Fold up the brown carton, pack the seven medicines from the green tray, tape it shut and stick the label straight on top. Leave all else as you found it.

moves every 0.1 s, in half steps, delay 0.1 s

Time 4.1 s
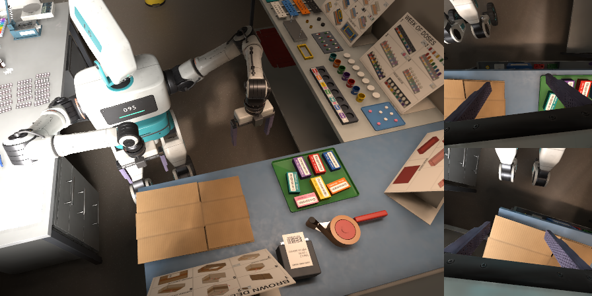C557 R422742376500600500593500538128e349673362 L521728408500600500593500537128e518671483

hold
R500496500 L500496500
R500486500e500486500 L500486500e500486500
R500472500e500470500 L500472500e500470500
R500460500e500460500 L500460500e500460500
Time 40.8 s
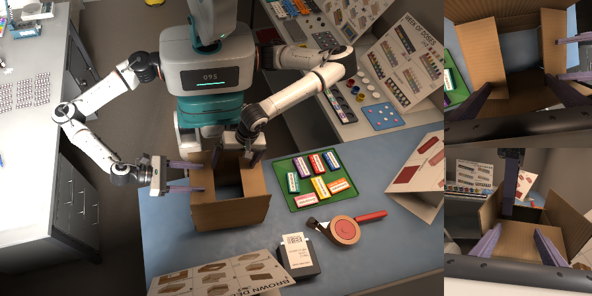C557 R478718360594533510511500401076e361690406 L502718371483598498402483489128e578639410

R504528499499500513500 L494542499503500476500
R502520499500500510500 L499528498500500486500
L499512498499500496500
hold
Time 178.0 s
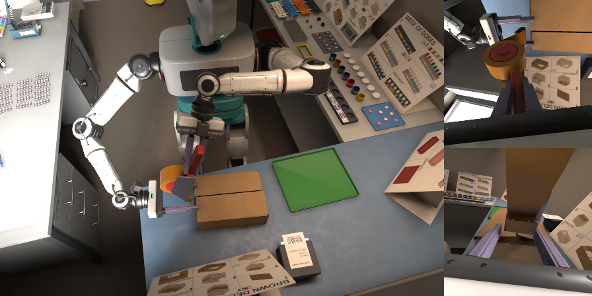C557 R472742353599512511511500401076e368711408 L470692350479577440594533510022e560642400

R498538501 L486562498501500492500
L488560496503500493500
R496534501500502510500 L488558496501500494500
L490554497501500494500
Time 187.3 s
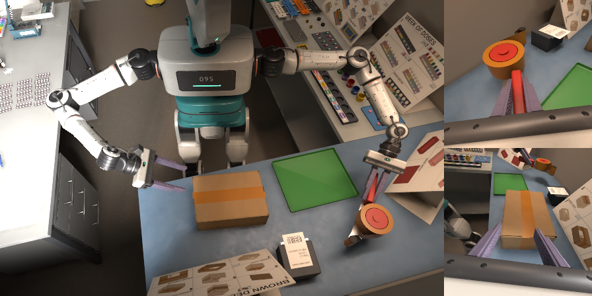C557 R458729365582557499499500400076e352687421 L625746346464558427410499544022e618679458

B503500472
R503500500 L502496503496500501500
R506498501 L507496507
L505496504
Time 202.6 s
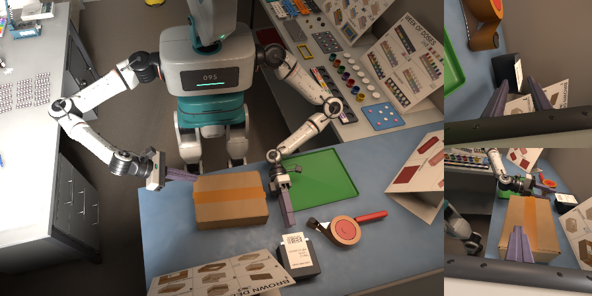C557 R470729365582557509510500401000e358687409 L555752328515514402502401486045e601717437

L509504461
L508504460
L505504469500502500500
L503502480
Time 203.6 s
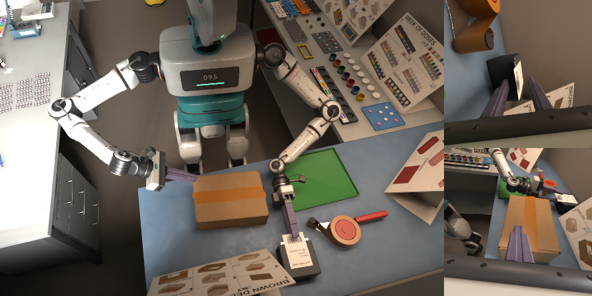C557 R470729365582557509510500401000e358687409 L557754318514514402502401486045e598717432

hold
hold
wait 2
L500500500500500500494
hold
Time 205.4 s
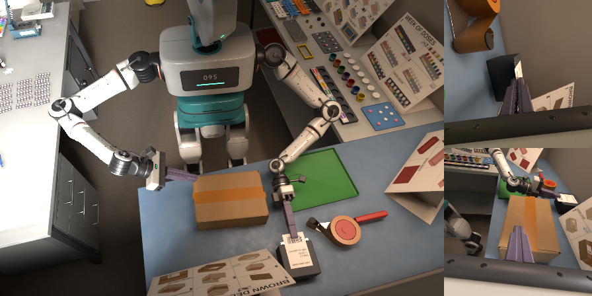C557 R470729365582557509510500401000e358687409 L557754318514514402502401486003e598717432

L497482517
L494460536
L495436548
L493420546500498500500
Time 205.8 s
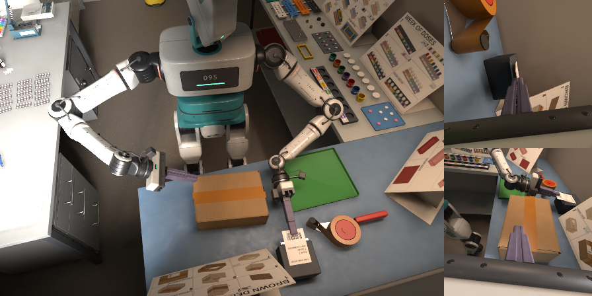C557 R470729365582557509510500401000e358687409 L556749322514514402502401486000e601715434

L492406547e529460516
L490400549e528456515
L489400540499502498500e524460513
L478408525498510497500e520462511
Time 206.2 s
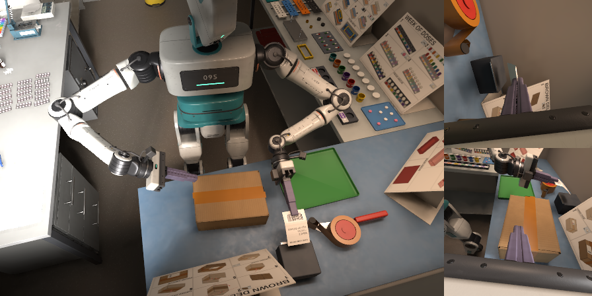C557 R470729365582557509510500401000e358687409 L555730333515514402503401486000e607707439

L441436493494532495500e515470507
L401470467492554496500e507482500
L383494470493564497500e503490498
L379502488494570499500e502492499
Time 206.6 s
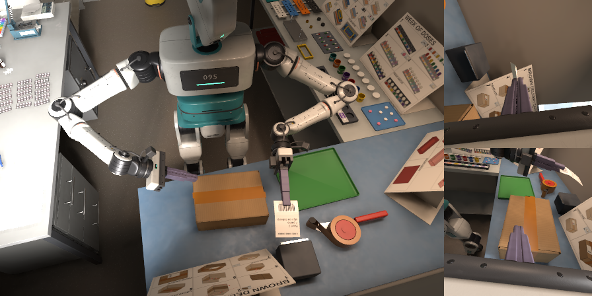C557 R470729365582557509510500401000e358687409 L542716333493511401497401489000e610701440

L384510513497572500500e502494503
L394516533499572498500
L408524553502570499500
L422530570503570498500
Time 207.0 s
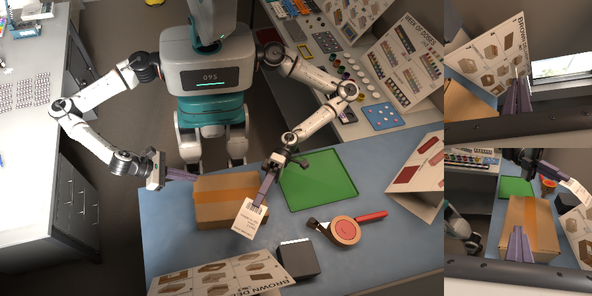C557 R470729365582557509510500401000e358687409 L518717334445508417492400495000e610700440

L442532585505570497500
L462532598506570498500
L483530605506566498500
L502530599506560498500
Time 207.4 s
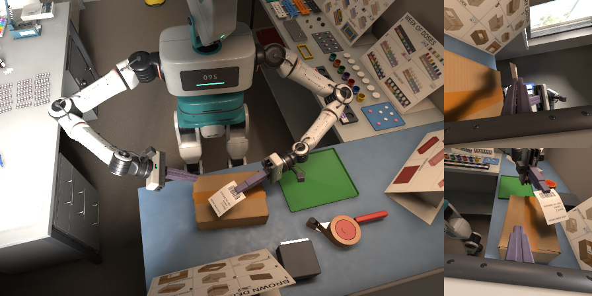C557 R470729365582557509510500401000e358687409 L505723352411512455488401497000e608709443

L516534574504544499500
L522536545503528500500
L515524521502514499500
L505508507
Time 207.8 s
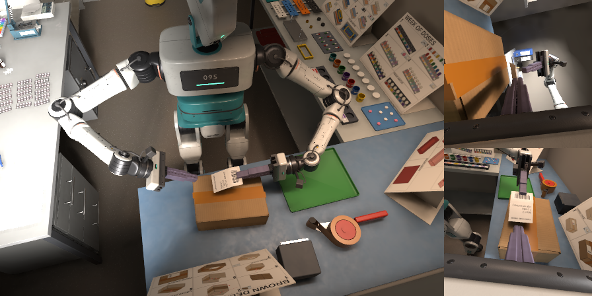C557 R470729365582557509510500401000e358687409 L508731368402513487487401498000e607710443

L498502501500502500500
hold
hold
hold
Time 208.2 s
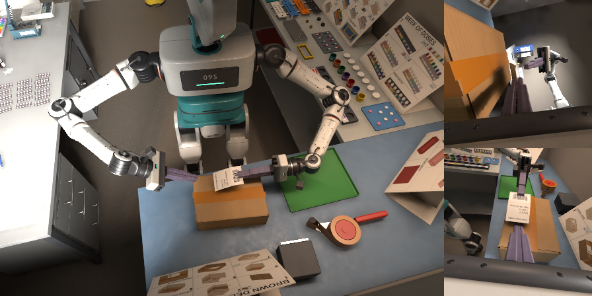C557 R470729365582557509510500401000e358687409 L508732369401513490487401499000e607711443

hold
R521508502 L502508496500502500500
R542518504 L503518493
R551522506 L503528493502502499500
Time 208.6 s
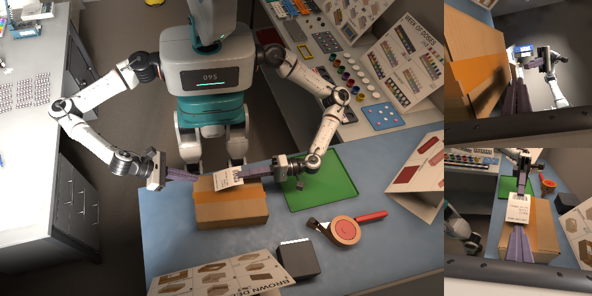C557 R472729365582557508510500401000e359688408 L508732369401514490487401499000e607711442

R551522506 L502534499e494506495
R549522507 L500534500e495508496
R547522504 L500532500e494510499
R538526502 L500526500
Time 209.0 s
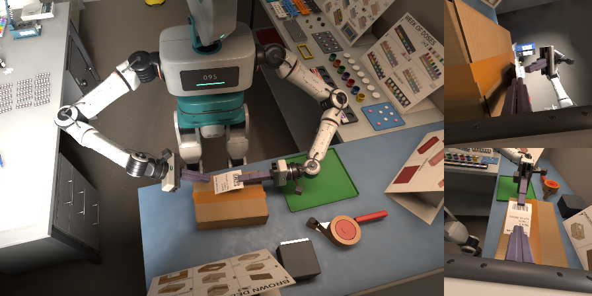C557 R483734367582557509511500401000e365690402 L509739368401514491486401498000e605713441

R527532503 L500518500
R514534502
R503532500
R499528498 L500500500
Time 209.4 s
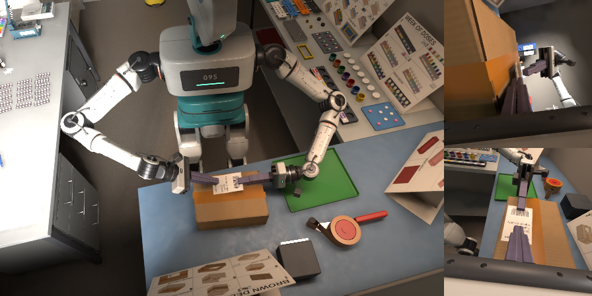C557 R489741367582557509511500401000e369694398 L508743368401514491486401498000e604715441

R498524501
R500514500
hold
hold
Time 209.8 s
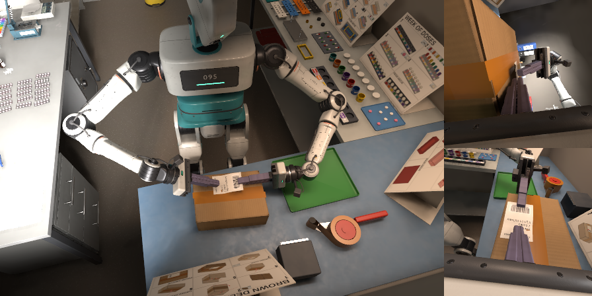C557 R490744367582556508510499401000e369696399 L508743368401514491486401498000e604715441

hold
L500500500500500500512
hold
hold
hold
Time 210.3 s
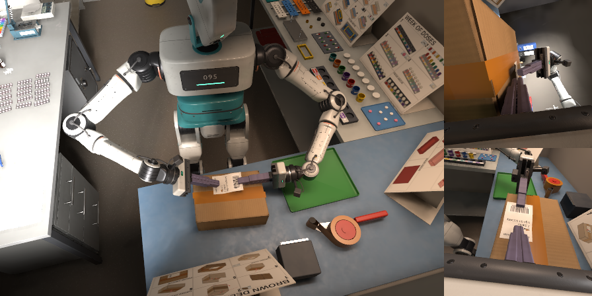C557 R490744367583556508510499401000e369696399 L508743368401514491486401498000e604715441

hold
hold
L506504498
L517502500
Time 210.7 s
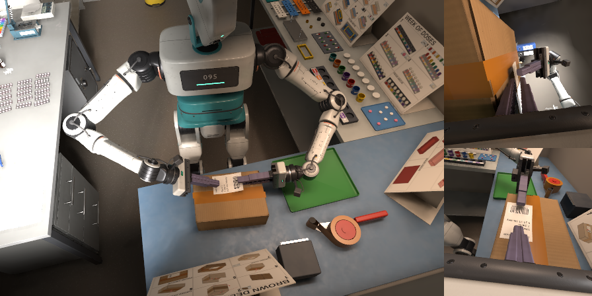C557 R490744367583556508510499401000e369696399 L508742368401514491486401499012e604715441

L536500502
L551494503
R508514504 L554482504
R530514508 L550466504
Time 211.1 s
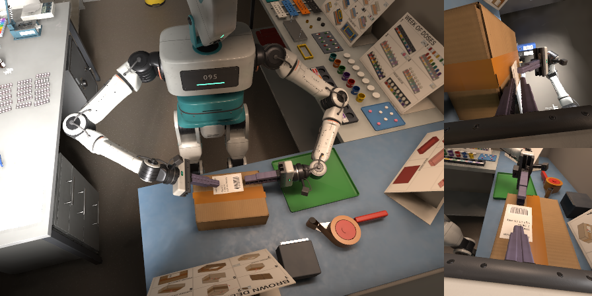C557 R490744367583556508510499401000e369696399 L517741369401514491486401498012e606713443

R547514508 L546456502
R552514507 L543450502
R552514507e541494468 L531460502
R551516510
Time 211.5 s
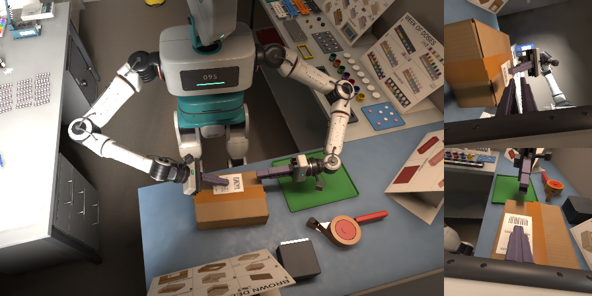C557 R500744368582556508510499401000e375696394 L526732370401514491486401498012e610707447

R553516509
R552514507
R536504506 L502500499
R514482502 L502500499
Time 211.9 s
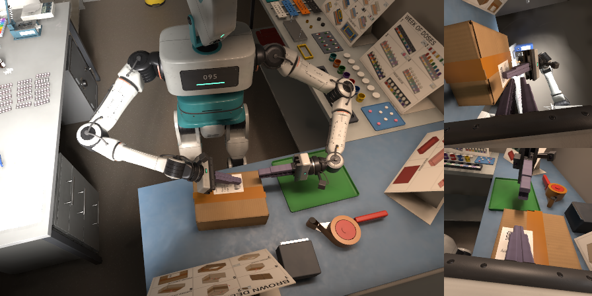C557 R511744369582556509511500401000e384696388 L527731370401514491486401498012e611705447

R501472502
hold
hold
R499500498
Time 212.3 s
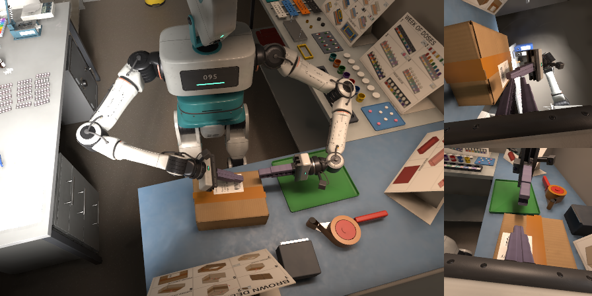C557 R512740370582557508510500401000e386693386 L527730370401514491486401498012e611705447

hold
R482488498500500500540 L501494502500500500540
R449470494500500500540 L504482502500500500540
R424456490500500500540 L506472501500500500540
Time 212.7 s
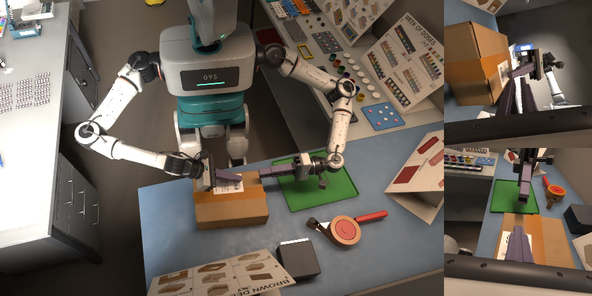C557 R509738369581557508510500401000e384692387 L528730370401514491486401498012e611705447

R413454491500498500540 L506472501500500500540
R407450490500498500540 L507472500500500500540
R401444489500500500539 L507472500500500500540
R399444488 L508470501500500500528
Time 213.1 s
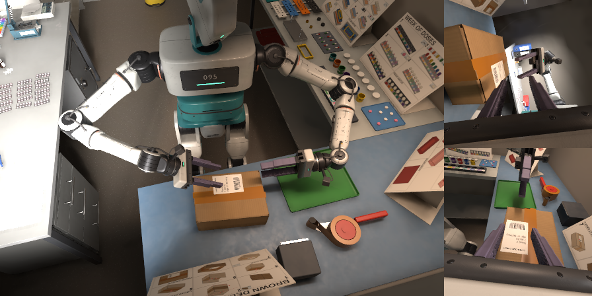C557 R489728367581557508510500401072e370689396 L529723370401514491486401498052e612702448

R404446489e451472549 L508472501
R417454490 L506474501e505488504
R431462492 L506476501
R452472495 L504482499
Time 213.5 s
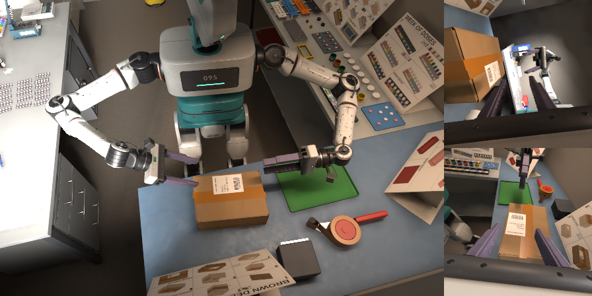C557 R470716365582557508510499401080e359683408 L530717370401514491486401498052e613700449

R479490498
R496498498
hold
hold
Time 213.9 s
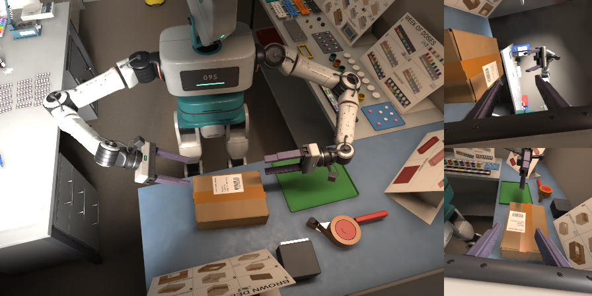C557 R465714365582557508510500401080e356682411 L531716370401514491486401498080e614699449

hold
hold
hold
hold
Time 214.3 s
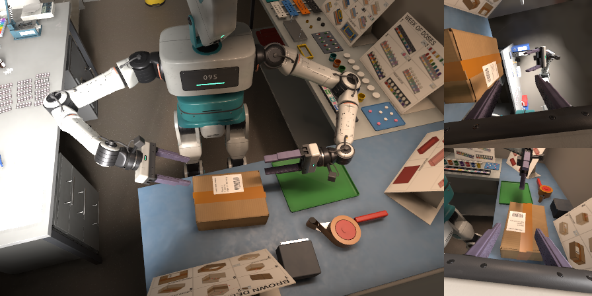C557 R465714365581557508510500401080e356682411 L531716370401514491486401498080e614699449

hold
hold
hold
hold
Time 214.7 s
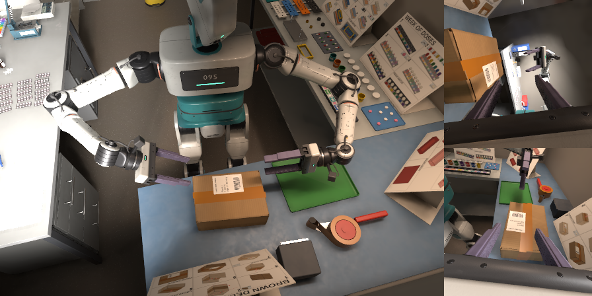C557 R465714365581557508510500401080e356682411 L531716370401514491486401498080e614699449

done
